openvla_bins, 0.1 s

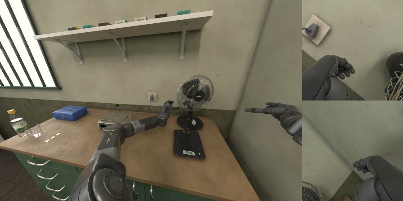R 471 31 438, -17 -13 98, 97 -17 15, 96, tips 15 -12 123, 21 106 124, 4 106 125, -13 107 122, -28 104 102. L 195 37 822, 87 -11 48, 46 52 -71, 58, tips 15 -10 124, 21 -83 125, 4 -84 125, -12 -84 122, -28 -86 109. Camera 505, -4 -93 -37

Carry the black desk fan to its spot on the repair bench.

129 128 128 130 119 128 255 128 128 128 128 128 128 128 128 128 128 128 128 128 128 128 137 136 125 125 117 123 155 128 128 128 128 128 128 128 128 128 128 128 128 128 128 128
